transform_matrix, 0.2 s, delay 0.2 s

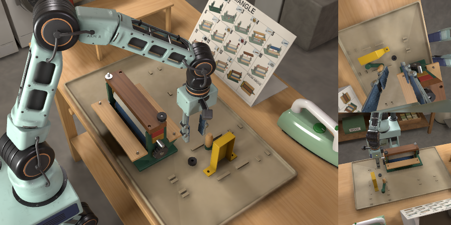R 476 -116 175, -1 0 -100, -100 6 1, 45. Base. Camera -9 -695 1112, 37 55 -75, 83 -56 0
matrix: -0.061 -0.998 -0.005 0.476 -0.998 0.061 0.003 -0.116 -0.003 0.005 -1.000 0.175; gripper: 0.045
base: 0.000 0.000 0.000

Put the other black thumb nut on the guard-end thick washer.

matrix: 0.189 -0.982 0.001 0.477 -0.982 -0.189 -0.004 -0.118 0.004 0.000 -1.000 0.090
